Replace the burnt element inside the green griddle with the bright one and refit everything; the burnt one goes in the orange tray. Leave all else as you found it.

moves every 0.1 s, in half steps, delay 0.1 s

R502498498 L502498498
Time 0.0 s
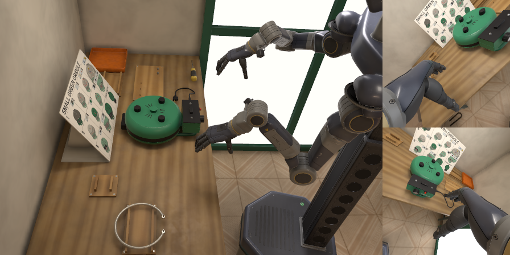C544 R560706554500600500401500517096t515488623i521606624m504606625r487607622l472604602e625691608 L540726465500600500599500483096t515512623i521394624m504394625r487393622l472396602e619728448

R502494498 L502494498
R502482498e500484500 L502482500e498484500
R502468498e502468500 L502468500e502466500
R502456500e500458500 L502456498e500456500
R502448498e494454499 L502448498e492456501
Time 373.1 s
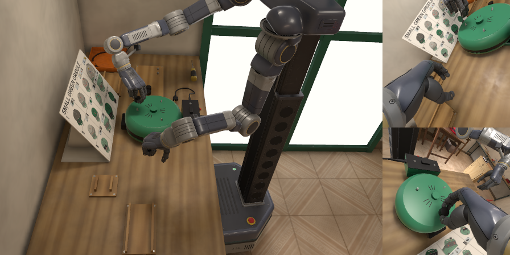C544 R461731533500600500580500441020t514528624i524563625m506563625r490543556l478542551e496671591 L489730455500600500583500444041t515481625i524426625m506425625r490460566l479461559e566704482

R503528494500492502500t502507499i500495499m500497500
R502518502m500497499
R502506502t501508498
hold
hold
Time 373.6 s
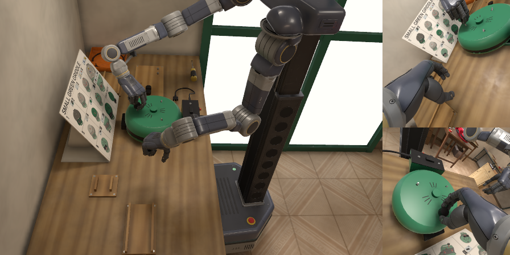C544 R461736531500600500584500446021t515528624i524563626m506563625r490543556l478542551e496671587 L489730456500600500583500444041t515481625i524426625m506425625r490460566l479461559e566704482

hold
hold
hold
R504498504
hold
hold
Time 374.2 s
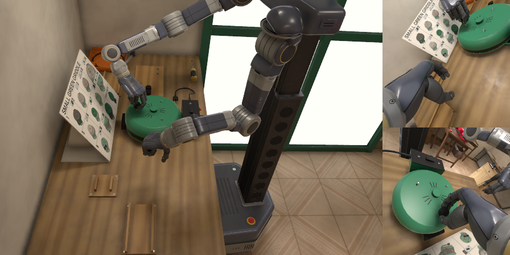C544 R461736531500600500584500446021t515528624i524563626m506564625r490543556l478542551e496671588 L489730456500600500583500444041t515481625i524426625m506425625r490460566l479461559e566704482

hold
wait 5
R504506500
R504514500
R504514500
R504508502
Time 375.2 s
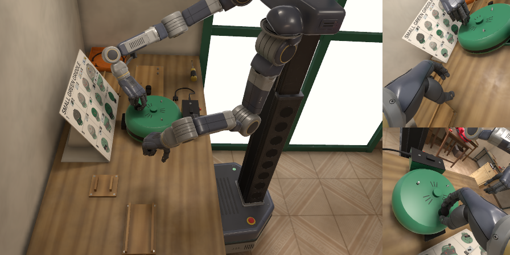C544 R461738531500600500584500446021t515528624i524563626m506564625r490543556l478542551e496671587 L489730456500600500583500444041t515481625i524426625m506425625r490460566l479461559e566704482

R504504502
hold
hold
hold
R502502500
R502506500
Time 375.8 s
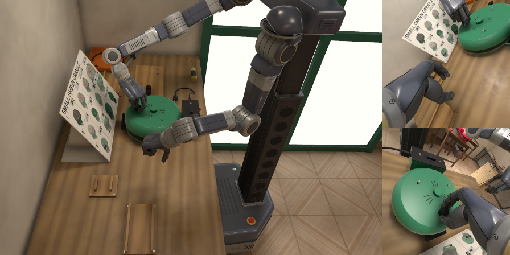C544 R461739531500600500584500446021t515528624i524563626m506563625r490543556l478542551e496671586 L489730456500600500583500444041t515481625i524426625m506425625r490460566l479461559e566704482

hold
R504500502
Rt502510498i498495498
hold
R504500502500502500500t502511498i499494498m500496499
R504500502500516500500
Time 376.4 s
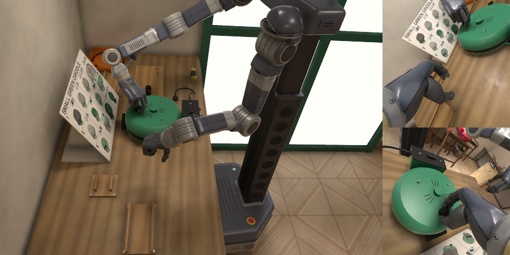C544 R461740531500600500584500445021t514528624i524563625m506563625r490543556l478542551e496672586 L489730456500600500583500444041t515481625i524426625m506425625r490460566l479461559e566704482

R504500502500534500500t502512497
R504500502498556500500e525536561
R504502502498576500500
R504502502500592500500
R506502503500604500500
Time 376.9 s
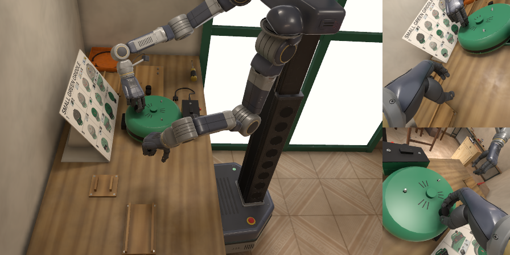C544 R461740531500600500548500412020t513528624i524563625m507563625r490543556l478542551e502680599 L489730456500600500583500444041t515481625i524426625m506425625r490460566l479461559e566704482

R506502503500608500500
R506502501500608500500t505511497e588556526
R504502500500606500500
R504500498498604500500
R506500499500602500500
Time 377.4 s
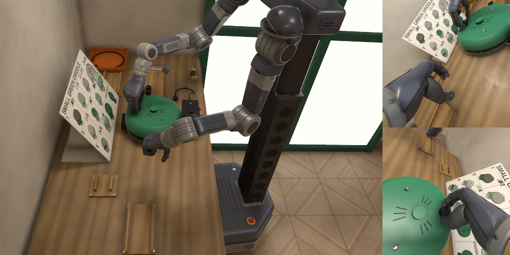C544 R461740531500600500443500418020t514529624i524563625m507564625r490543556l478542551e530698607 L489730456500600500583500444041t515481625i524426625m506425625r490460566l479461559e566704482

R504500496500600500500e557530446
R504500496500600500500t505510498i498493498m499494498e544522435
R506500499502600500500
R506502499502600500500
R504502498500604500500
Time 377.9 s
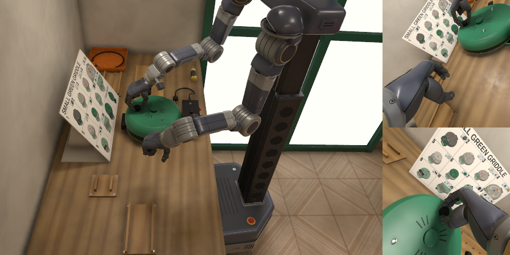C544 R461740531501600500401501489020t515529624i524564625m506564625r490543556l478542551e538703595 L489730456500600500583500444041t515481625i524426625m506425625r490460566l479461559e565704482

R504502498500608500500
R502500498502608500500
R502500498502608500500
R502500498502610500500t502510497
R502500498500598500500
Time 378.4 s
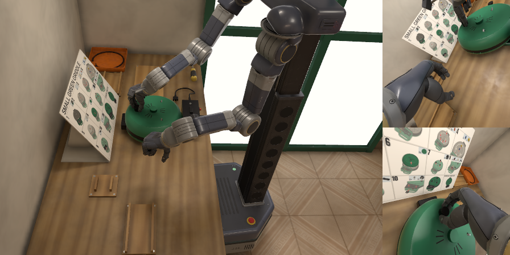C544 R461740531500600500448500585020t516529624i523564625m506563625r490543556l478542551e521692572 L489730456500600500583500444041t515481625i524426625m506425625r490460566l479461559e566704482

R504500498500574500500
R504498500500546498500
R504494500498520498500
R504492498498506500500t501510498
hold
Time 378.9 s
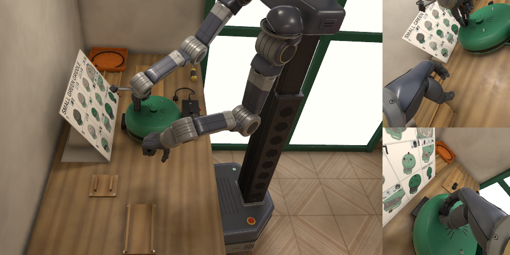C544 R461740531500600500483500599020t516529624i523564625m506564625r490543556l478542551e517685563 L489730456500600500583500444041t515481625i524426625m506425625r490460566l479461559e566704482

hold
R502494498500500500500
hold
hold
R504494500500498500500t500507498i499494498m500496498
R504494500500494500500t500502499i500498499m500499499
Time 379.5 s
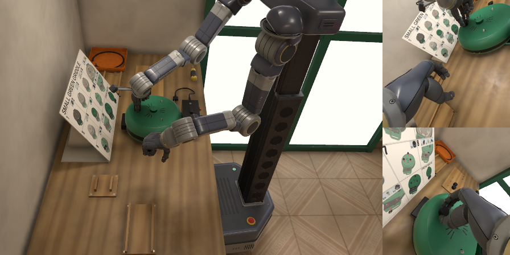C544 R461740531500600501483500599020t516529624i523565626m506564625r490543556l478542551e517685563 L489730456500600500583500444041t515481625i524426625m506425625r490460566l479461559e566704482

R502494498500486500500t500499500i500501500m500501500
R502494498500472502500t500498500i500502500m500502500
R502496500498448502500t500497500i500502500m500503500
R502498502498426500500t500496500i500503500m500503500
R502498502500408500500
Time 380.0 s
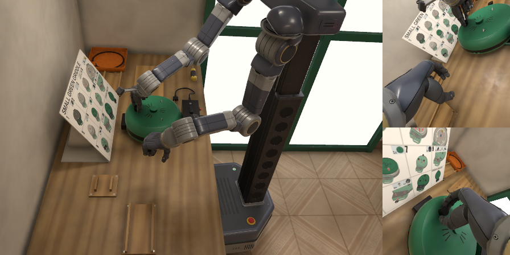C544 R461739530500600500454500589027t516526624i524568626m506568626r490543556l478542551e520690568 L489730455500600500583500444041t515481625i524426625m506425625r490460566l479461559e566704482

R502500502500398500500m500501500
R504502502500394500500m500501500r500499502l500499502e550538586
R504500502500392500500l500498504
R504498502500396500500t499500500r500498506l500499503
R504498504500400502500r500499504l500500503
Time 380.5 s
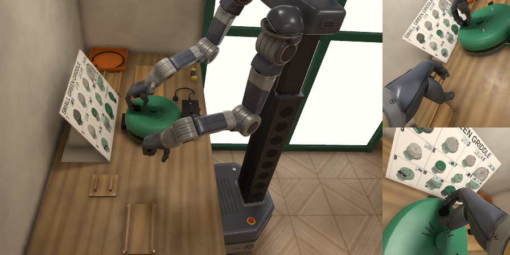C544 R462739531501600500400501500031t516524624i524570626m506570626r490541559l478540554e536702592 L489730456500600500583500444041t515481625i524426625m506425625r490460566l479461559e566704482

R502500502500404502500l501501503e528508539
R500500502500406500500r500500502l501500502
R500500504500406500500m501500499l500500502
R500500504498404500500r500500502
R500500502498400500500i500499500r500500502l500500501
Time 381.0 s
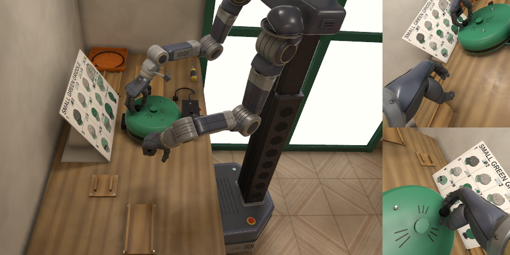C544 R462740531500600500439500421031t515524624i524570626m506570625r490540563l478541558e535701601 L489730456500600500583500444041t515481625i524426625m506425625r490460566l479461559e565704481

R500500502500396498500r500500502
R502500502500392498500r500500502l501499501
R502500502500392498500
R502498502500392500500
R502496500500392500500
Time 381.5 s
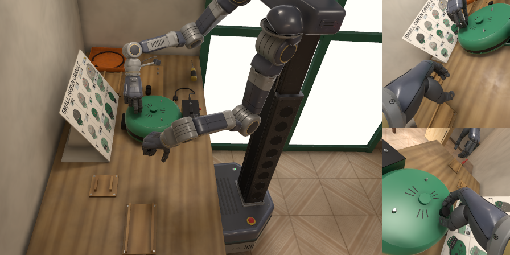C544 R461740531500600500535501406031t515524624i524569626m507570625r490540566l478540559e510687600 L489730456500600500583500444041t515481625i524426625m506425625r490460566l479461559e566704482

R502496498500400498500l501499501
R502496498498422498500
R502496500498448500500
R504496502500474502500
hold
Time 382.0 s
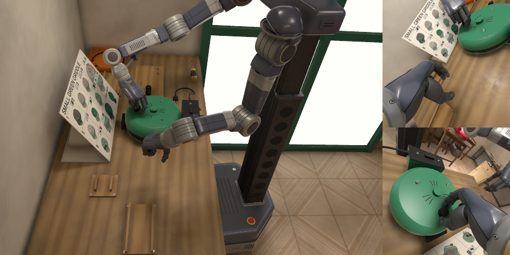C544 R461740531500600500583500445031t515524624i524569626m507570625r490540566l479539560e498674585 L489730455500600500583500444041t515481625i524426625m506425625r490460566l479461559e566704482

R504500504500500500500
R502500502
hold
hold
Rt500504500i500493499m500496500
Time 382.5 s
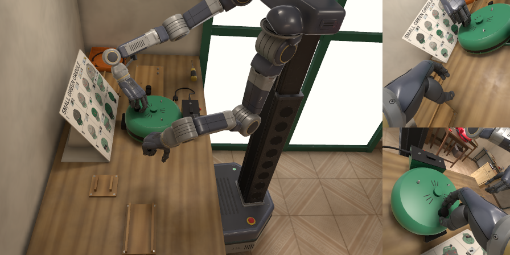C544 R461740531500600500584500445031t515524624i524569626m507570625r490540566l479539560e497673584 L489730456500600500583500444041t515481625i524426625m506425625r490460566l479461559e566704482

hold
R504498502500502500500t500499500m500496500
R504498502t500499500i500496500m500496500
R504500502500502500500i500501500m500496500
R502500502500504500500m500496500
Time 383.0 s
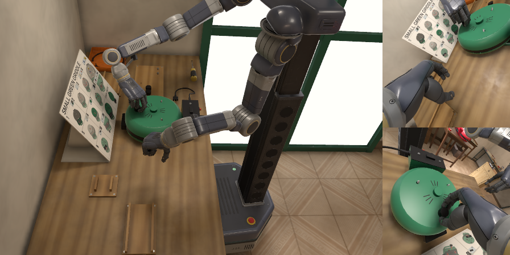C544 R461740531500600500583500445025t515524624i524563625m507564625r490540566l479539560e498673585 L489730456500600500583500444041t515481625i524426625m506425625r490460566l479461559e566704482

R502498502500506500500m500495500
R502498502500510500500t501505499i499497499m500499499l500500499
R502498502500524500500t501508499i499495500m499498499r500500497l500500498
R502498502500538500500t501506499i500497500l500500497e517526542
R504500502500556500500i500497500r500500497
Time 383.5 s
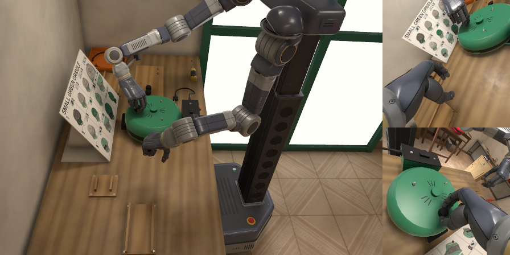C544 R461740531500600500574500433022t514526624i523563625m506563625r490540564l479539558e499676588 L489730455500600500583500444041t515481625i524426625m506425625r490460566l479461559e566704482

R504500502500576500500t501506499m500497499r500500497l501501497
R504500502500592502500t502507499i499496499r500500497
R504500502500600502500t503508498m500496498r500500497l501501498
R504500502500604500500t503509498i499495498m500495498r500501497l500500498
R504500502500604500500t503510498i499494498l500500498e589548512
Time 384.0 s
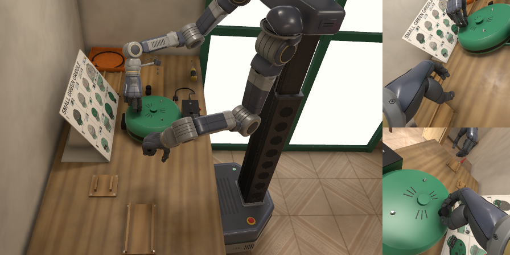C544 R461740531500600500502500400021t513527624i524563626m506563625r490540560l479540555e516691603 L489730456500600500583500444041t515481625i524426625m506425625r490460566l479461559e566705482

R504500500500602500500t503509498r500501497l500500498
R504500500500602500500l500501498
R504498498500600500500r500501498e565528461
R504498498502600500500e553522446
R504498500502602500500e533512441
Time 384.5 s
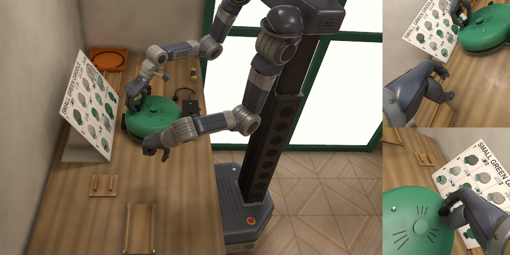C544 R461740531501600499418500442021t513527624i524563625m506563625r490542556l478541552e537702600 L489730456500600500583500444041t515481625i524426625m506425625r490460566l479461559e566704482

R504500500502604500500t504509498i499493498r499502499l500501499e506502444
R506500501504604500500
R506500501504606500500
R504500498502606500500
R504498498502606500500
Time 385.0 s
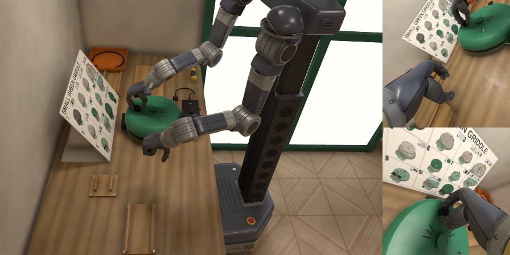C544 R461740531500600499412501547020t515528624i524563625m506563625r489543556l478542551e533700581 L489730456500600500583500444041t515481625i524426625m506425625r490460566l479461559e566704482

R504498498502606500500
R504498498502604498500
R504498498502586498500
R504498498502564498500
R504498498500538498500
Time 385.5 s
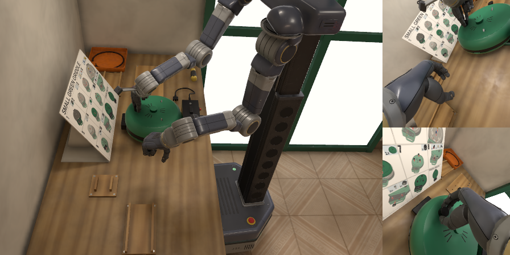C544 R461740531499600500478500598020t515527624i524562625m506562625r489543556l478542551e521688561 L489730455500600500583500444041t515481625i524426625m506425625r490460566l479461559e566704482

hold
hold
Rt502507498i499494498m500496498
R504498500500494500500t501503499i499497499m500498499
R504498498500484500500t500499500i500501500m500501500
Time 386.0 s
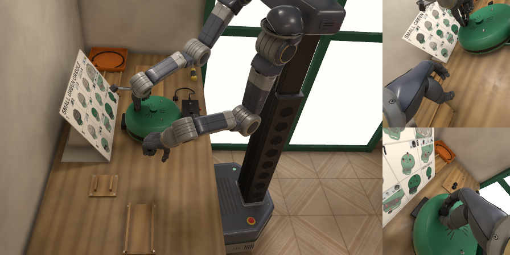C544 R461740531500600500482500598021t515527624i524563625m506563625r489543556l478542551e521687560 L489730456500600500583500444041t515481625i524426625m506425625r490460566l479461559e566704482

R502498498500472500500t500498500i500502500m500502500
R502498500500448500500t499497500i500502500m500503500
R502498500500424500500t499496500i500503500m500503500
R502500502500408500500t500499500
R504500502500398500500m500502500
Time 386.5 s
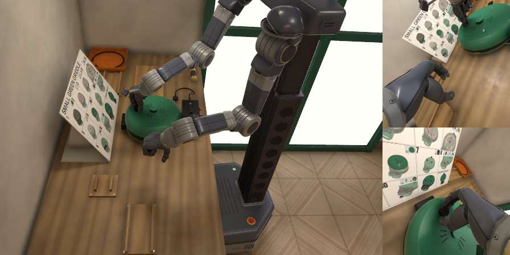C544 R461740531500600500432500573029t514523624i524568626m506567625r489543556l478542551e528696573 L489730455500600500583500444041t515481625i524426625m506425625r490460566l479461559e566704482

R504500502500392500500m500501500
R504498502500392500500i500502500m500502500r500498504l501498504
R502498502500396500500l500499503
R500498502500398502500r500498506l501498505e533510550
R502500502500402502500r500499504l501499504
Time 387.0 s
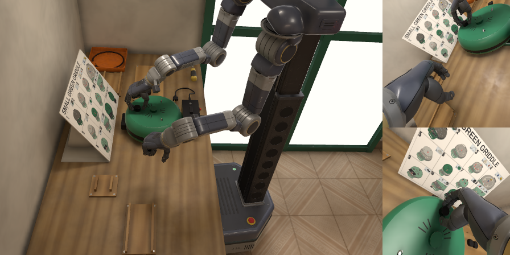C544 R462740531501600500400501490030t515524624i524570626m506569625r490541559l478541554e541703588 L489730456500600500583500444041t515481625i524426625m506425625r490460566l479461559e565704482

R502500502500408500500r500499505l501499504e497500530
R502500502500408500500
R500498504500408500500l500500502
R500500502498404500500r500500502
R502500502498398498500
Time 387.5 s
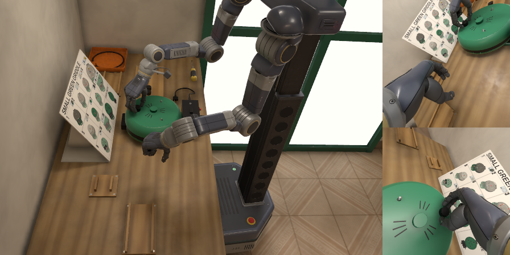C544 R462740531500600501446500416031t515524624i524570626m506569625r490540565l478539559e538703596 L489730456500600500583500444041t515481625i524426625m506425625r490460566l479461559e565704482

R502500502500394498500
R500498502500392500500
R502498502500392500500
R502498502500392498500
R502496500500398498500
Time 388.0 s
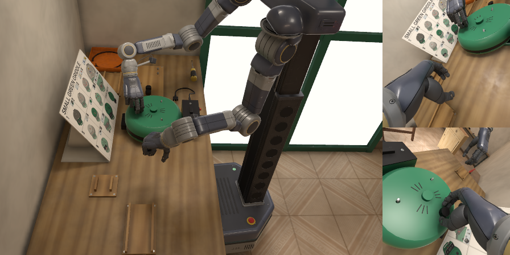C544 R461741531500600500543500410031t515524624i524570626m506569625r490540566l478539559e514690596 L489730456500600500583500444041t515481625i524426625m506425625r490460566l479461559e566704482

R502494500500418500500
R504496500500444500500
R504498502500474500500
hold
hold
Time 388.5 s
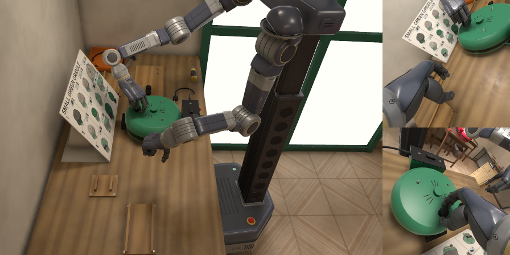C544 R461740531500600500584500445031t515524624i524570626m506569625r490540566l478539559e499675582 L489730455500600500583500444041t515481625i524426625m506425625r490460566l479461559e566704482

R502498502
Rt500504501i500494500m500495500
hold
Rt500504500i500494500m500495500
Rt500499500i500494500m500495500
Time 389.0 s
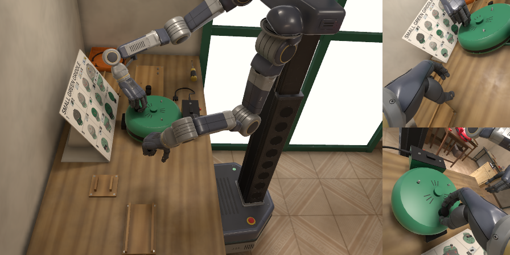C544 R461740531500600500583500445024t515526625i524565626m506565625r490540566l478539559e499675582 L489730456500600500583500444041t515481625i524426625m506425625r490460566l479461559e566704482

R504500502500502500500i500494500m500495500
R504500502500504500500t500506499i499498499m500499499
R502498502500504500500t501513497i499498498m500498498r500500498l501500498
R502498502500506500500t502516496i499497498m500497498r500500497
R502498500498512500500i499495499m500495498l501501497
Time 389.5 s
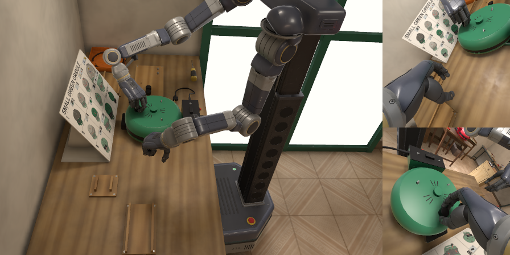C544 R461740531500600500582500443021t515527624i524563625m506564625r490540565l479539558e500676583 L489730456500600500583500444041t515481625i524426625m506425625r490460566l479461559e566704482

R504498500498526500500t501512497i499494498m500494498r500500497
R504498500500542502500r500500497l501500498
R504498500500560502500r500500497l500500498
R502498500500578500500
R502498500500592500500t502512497i499495499r500501497l500500498e573560545
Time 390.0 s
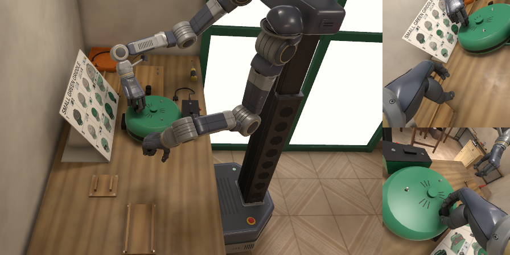C544 R461740531500600500553500415020t514528624i524562625m507564625r490540561l479540555e506684591 L489730456500600500583500444041t515481625i524426625m506425625r490460566l479461559e566704482

R502498500500602500500
R502498500500606500500r500501497l500501498
R502498500500604500500
R502498500500602500500
R502498500500600500500t503512497r500501499l500501499
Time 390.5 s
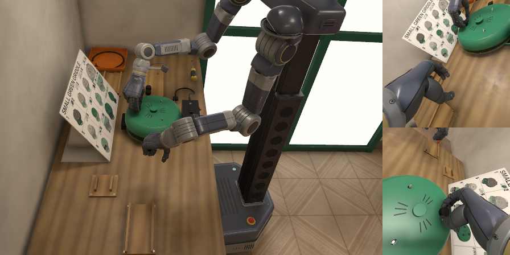C544 R461740531500600500459500409020t514528624i524562625m507564625r490541557l478541552e531700598 L489730456500600500583500444041t515481625i524426625m506425625r490460566l479461559e566704482

R502498500500600500500e558518468
R502498500500600500500e545512455
R502498500502600500500m499493497r500501499e524504452
R504498500502600500500
R504500500502602500500
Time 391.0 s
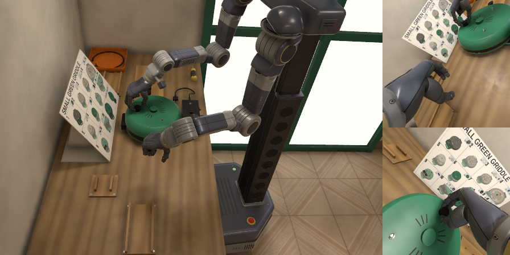C544 R461740531500600499400500490020t515529624i524563626m506564625r490543556l478542551e544704587 L489730455500600500583500444041t515481625i524426625m506425625r490460566l479461559e565704482

R502500500502604500500e457482439
R502498502502606500500
R502498502500606500500
R502498502500606500500
R504498502500602500500
